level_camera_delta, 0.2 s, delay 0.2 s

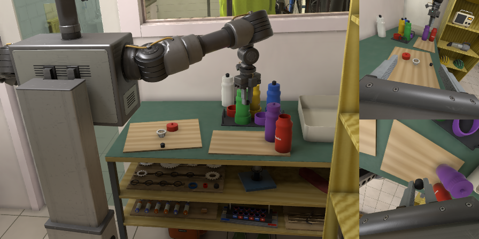R 253 622 1519, -1 100 0, 86 1 50, 20. L -381 629 1643, 98 18 -5, -6 0 -100, 96. Base. Camera 830, -3 41 91, 100 7 0

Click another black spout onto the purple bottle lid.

R602493505501454499480 L500500500 B500500500
